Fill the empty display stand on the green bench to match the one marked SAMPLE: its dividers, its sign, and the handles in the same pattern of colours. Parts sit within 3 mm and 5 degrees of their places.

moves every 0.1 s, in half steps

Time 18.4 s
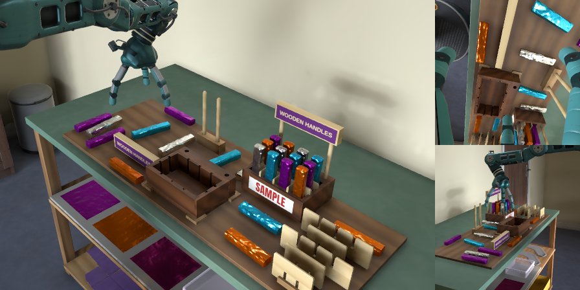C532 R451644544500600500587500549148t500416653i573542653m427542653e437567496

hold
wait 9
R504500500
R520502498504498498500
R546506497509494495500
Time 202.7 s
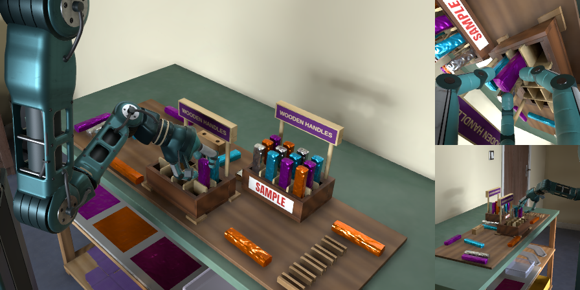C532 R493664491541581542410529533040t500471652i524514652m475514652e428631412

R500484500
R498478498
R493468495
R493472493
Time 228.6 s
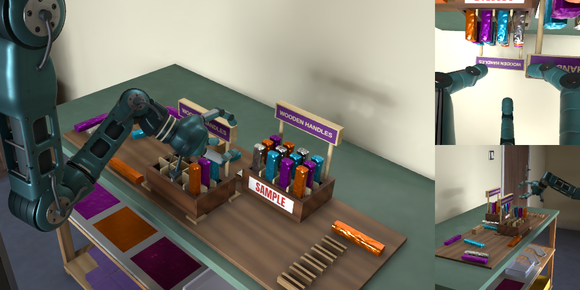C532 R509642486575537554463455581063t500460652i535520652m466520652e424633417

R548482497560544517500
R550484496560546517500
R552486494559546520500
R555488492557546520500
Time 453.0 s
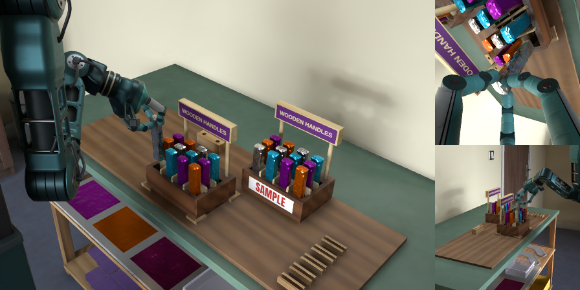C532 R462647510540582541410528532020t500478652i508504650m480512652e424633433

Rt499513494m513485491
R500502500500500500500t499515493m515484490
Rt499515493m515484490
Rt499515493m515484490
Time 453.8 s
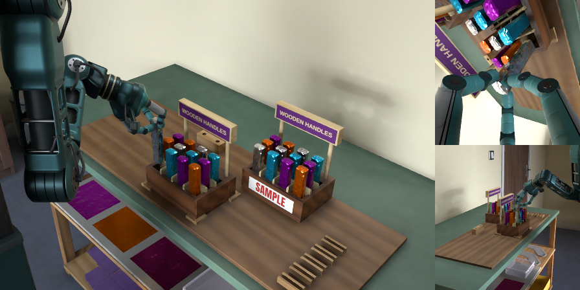C532 R462648510540582541410529532020t500478652i508505650m480512652e424632432

R502504498t499515493m515484490
R502506498t499515493m515484490
R500508500t499515493m515484490
R500508500t499515493m515484490
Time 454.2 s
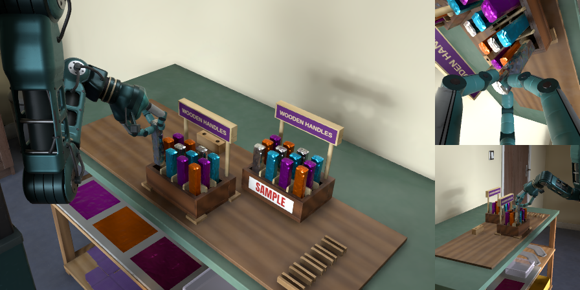C532 R462649509540582541410528532020t500478652i508505650m480512652e424632430

R500508500t499515493m515484490
R500508500t499515493m515484490
R502508502t499515493m515484490
R502508502t499515493m515484490
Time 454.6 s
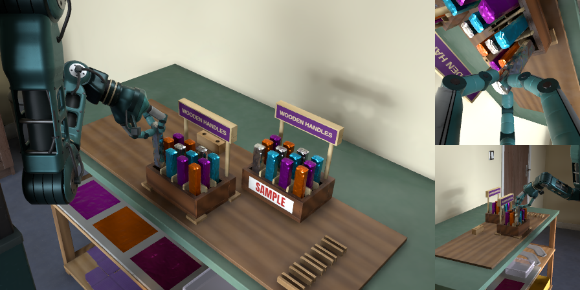C532 R462651510540582541410528532020t500478652i508505650m480512652e424632430

R502508502t499515493m515484490
R502506502t499515493m515484490
R502506502t499515493m515484490
R502508502t499515493m515484490
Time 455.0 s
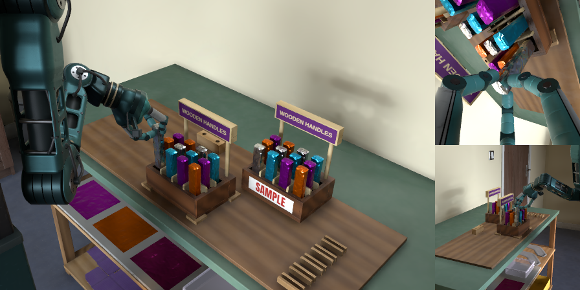C532 R462653510540582541410528532020t500478652i508505650m480512652e424632429

R500508500t499515493m515484490
R500508500t499515493m515484490
R500508500t499515493m515484490
R500506500t499515493m515484490
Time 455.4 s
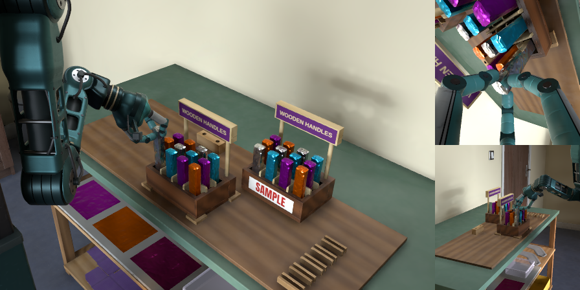C532 R463655510540582541410528532020t500478652i508505650m480512652e424632429

R498504498t499515493m515484490
R498506498t499515493m515484490
R498506498t499515493m515484490
Rt499515493m515484490
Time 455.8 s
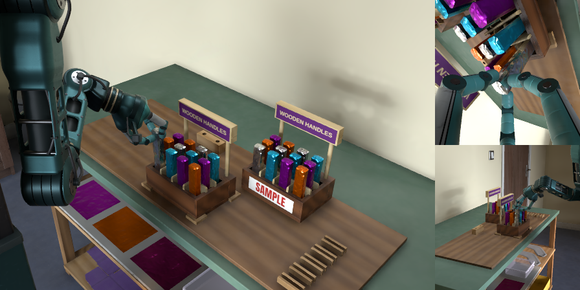C532 R462656510540582541410528532020t500478652i508505650m480512652e424632428

Rt499515493m515484490
Rt499515493m515484490
Rt499515493m515484490
R500502500t499515493m515484490
R502510500t499515493m515484490
R502518500t499515493m515484490
R502526500t499515493m515484490
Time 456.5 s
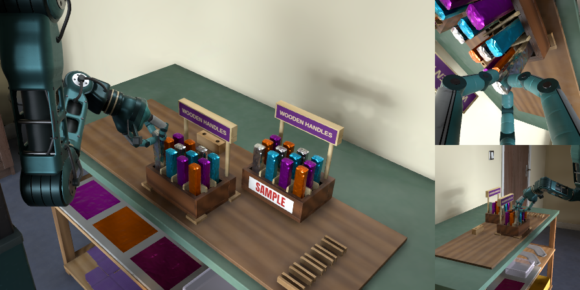C532 R462658510540582541410528532020t500478652i508505650m480512652e424632427

R502532500t499515493m515484490
R502534500t499515493m515484490
R500532500t499515493m515484490
R500524500t499515493m515484490
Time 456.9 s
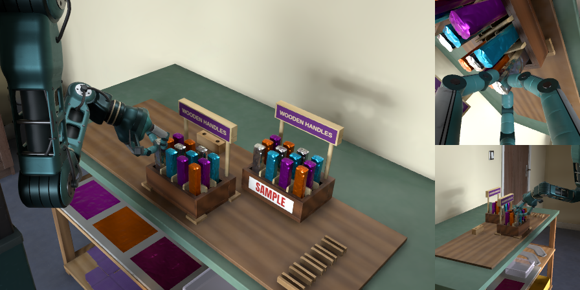C532 R463665510540582541410528532020t500478652i508505650m480512652e424631426

R500518500t499515493m515484490
R500512500t499515493m515484490
R498510498t499516493m516483490
Rt499517492i498498499m518482488
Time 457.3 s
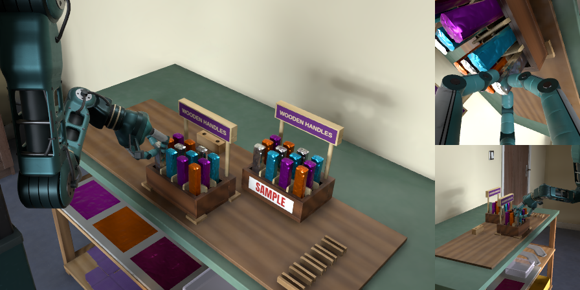C532 R463667510541581542410529533020t500478652i508505650m480512652e424631426

Rt499519491i496497498m520481487
Rt499519491i495497498m520480486
Rt499518491m519481487
R500500502500500500500t499518491i496497498m519481487
Rt499518491m519481487
Rt499518491m519481487
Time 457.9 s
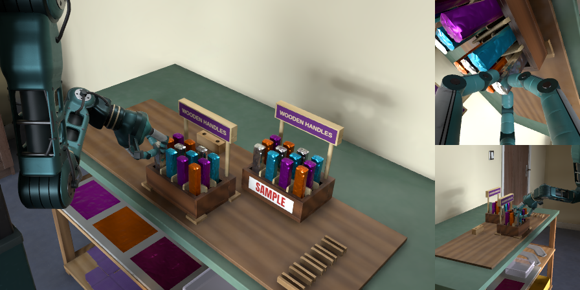C532 R463667510541581542410529533020t500478652i508505650m480512652e424631426

Rt499518491i496498498m519480487
Rt499518491m519480486
R500500500t499518491m519480486
Rt499518491m519480486
Rt499518491m518480486
Rt499518491m518480486
Rt499514494i497498499m515485491
Rt500505498i499499499m505494497
Rt500499500i501500500m499500500
Rt500499500i501501500
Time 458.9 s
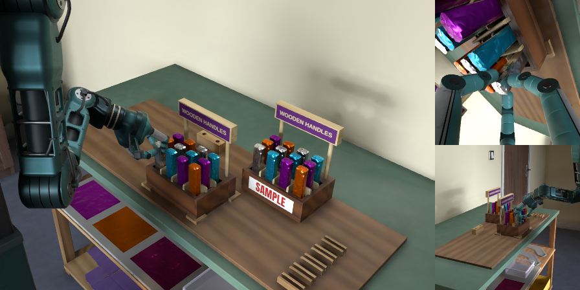C532 R463667510541581542410529533022t500476652i508505650m479512652e424631426

Rt500499500i503501501m499501500
Ri502501500
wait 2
R500504500t500498499i502501500m499501499
R500506498498500500500t500494499i509505501m496503499
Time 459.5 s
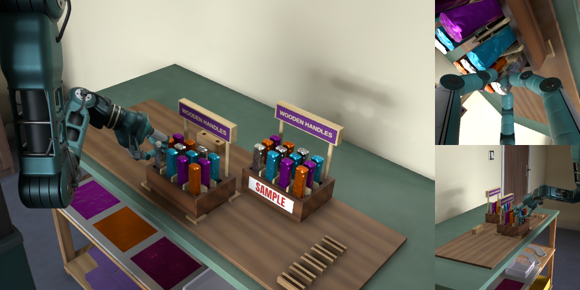C532 R463667510541581542410529533026t500475652i510506650m477513652e424631426

Rt500494500i513508502m495503500
Rt500497501m497501501
R500496500t500501501i507504501m501500501
R500494500
